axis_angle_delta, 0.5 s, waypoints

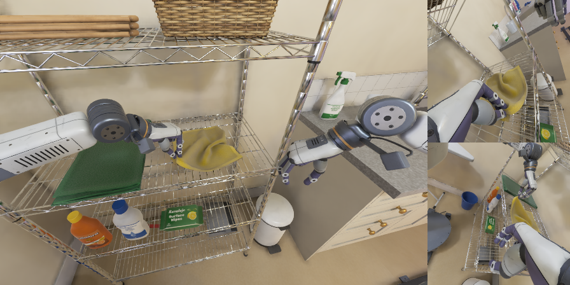R 362 -292 155, -2 -5 -100, 41 91 -5, 36, tips 15 21 125, 24 73 125, 6 72 125, -10 40 66, -21 39 59. L 537 24 151, 12 -12 -99, -57 81 -17, 0, tips 15 -37 126, 25 -50 126, 8 -51 127, -10 -43 56, -22 -42 51. Base. Head -11 39. Camera 134 -17 508, 76 -16 -63, -20 -98 0

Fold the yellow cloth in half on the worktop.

right position: 0.0 0.0 0.0; rotation: -0.98 0.12 0.15 0.1; gripper: 3.6; thumb: 0.0 0.0 0.0; index: 0.0 0.0 0.0; middle: 0.0 0.0 0.0; ring: 0.0 0.0 0.0; little: 0.1 0.0 -0.1
left position: -9.7 4.7 7.0; rotation: -0.57 0.48 0.67 2.4; thumb: 0.1 -2.1 -0.7; index: -0.3 0.8 -0.3; middle: -0.3 1.0 -0.5; ring: 0.0 0.0 0.0; little: 0.1 0.1 0.0
base: 0.0 0.0 0.0
